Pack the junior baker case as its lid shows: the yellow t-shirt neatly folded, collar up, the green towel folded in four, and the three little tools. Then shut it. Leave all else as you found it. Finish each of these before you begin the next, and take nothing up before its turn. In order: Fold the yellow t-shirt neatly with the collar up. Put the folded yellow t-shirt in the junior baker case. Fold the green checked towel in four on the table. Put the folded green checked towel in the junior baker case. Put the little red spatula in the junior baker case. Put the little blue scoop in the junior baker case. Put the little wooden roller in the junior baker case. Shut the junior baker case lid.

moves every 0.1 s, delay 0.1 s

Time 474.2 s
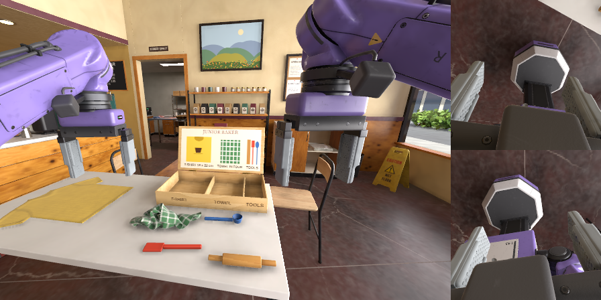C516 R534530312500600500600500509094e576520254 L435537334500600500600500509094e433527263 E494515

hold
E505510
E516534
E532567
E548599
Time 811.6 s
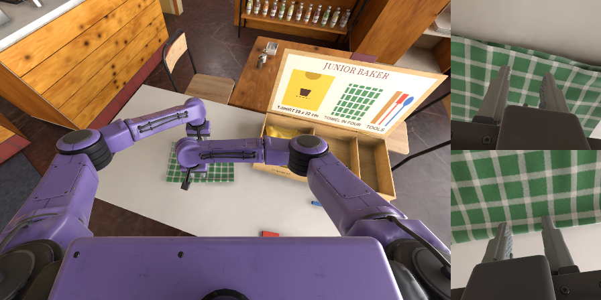C561 R470671318500600507600500499037e551600302 L471671357499600500600501499037e412593302 E500560

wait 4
R501501500
hold
hold
hold
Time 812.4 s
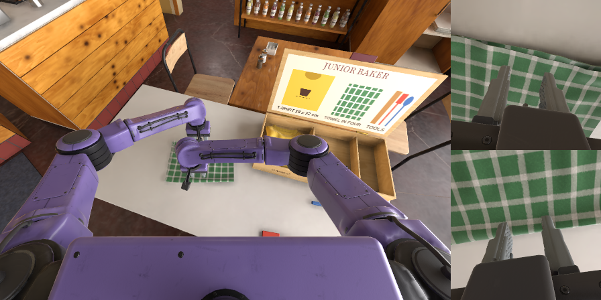C561 R470672318500600507600500499037e551600302 L471671357499600500600501499037e412593302 E500560

R500502500 L501502500
R501505500 L501504500
R501508500 L501508500
R501510500e500508496 L501510500
R501512500 L501513500
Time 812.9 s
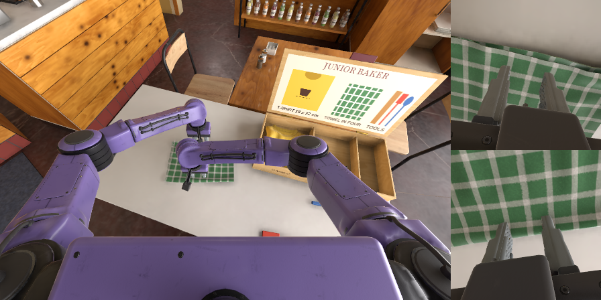C561 R470674318500600507600500499037e551601301 L471674357499600500600501499037e413594302 E500560

R501513499 L500513500
R501513500 L500513500
R500512500 L500512500e503509497
R500509500 L500511500
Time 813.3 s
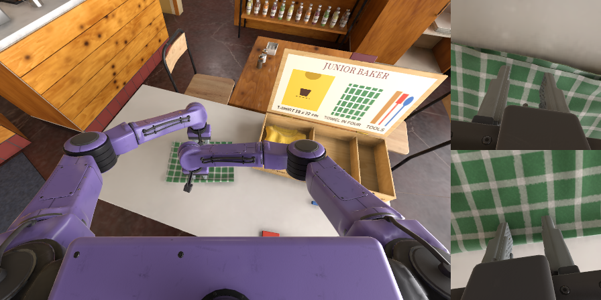C561 R471679318500600507600500499037e551604300 L471679357499600500600501499037e415596302 E500560

R500507500 L500508500
hold
L500502500
hold
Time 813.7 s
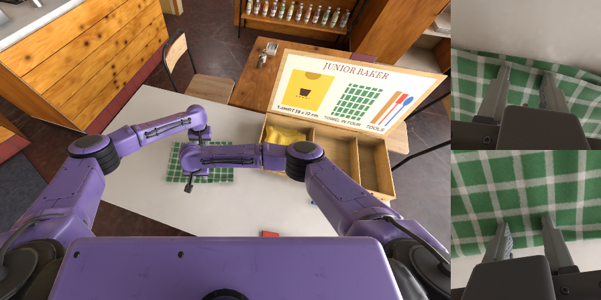C561 R471680318500600507600500499037e550604300 L471680358499600500600501499037e416597301 E500560

hold
R500502500500500500497 L500502500500500500497
hold
R500502500500500500497 L499502500500500500497
hold
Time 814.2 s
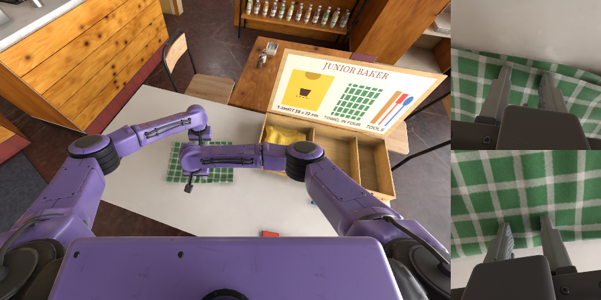C561 R471680318500600507600500499032e550604300 L471680358500600501600500499031e415597301 E500560

R500502500500500500497 L499502500499500500497
hold
R500502500500500500497 L500502500499500500497
hold
